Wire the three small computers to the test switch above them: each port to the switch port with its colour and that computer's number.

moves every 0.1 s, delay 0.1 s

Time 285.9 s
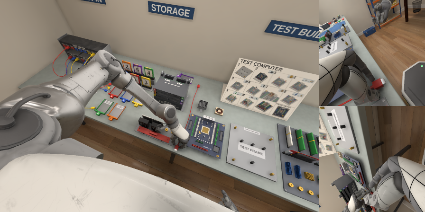C555 R566662252457468585522587544009t516533635i516568635m507547580r489544571e536606139 L523681311491598484412499547012t515470635i516431635m507453580r489456571e444578352 E522555

Lt501493499i500504500
Lt500497499i500502499
Lt502483494i503516494m500500498r500500499
Lt503469488i505529487m500500496r500500497
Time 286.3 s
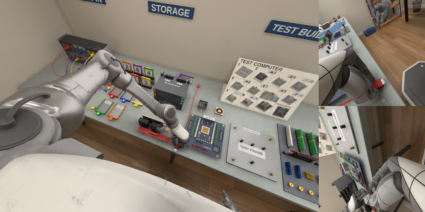C555 R566662252457468585522587544009t516533635i516568635m507547580r489544571e536606139 L523681311491598484412500548008t516467634i517434635m507453580r489456571e444578352 E522555

Lt505462482i507535482
Lt504463483m500500497r500500497
Lt505463483m500500497r500500497
Lt504463483m500500497r500500497
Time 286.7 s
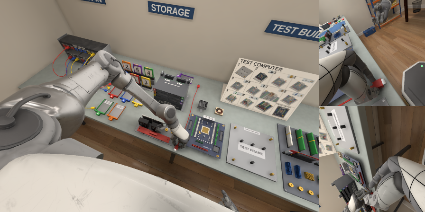C555 R566662252457468585522587544009t516533635i516568635m507547580r489544571e536606139 L523682311491598483412500548005t516465634i518436635m507453576r489456567e444578351 E522555

Lt505463483m500500497r500499497
Lt505463483m500500497r500499497
Lt505463483m500500497r500499497
L500493499t505463483m500500497r500499497
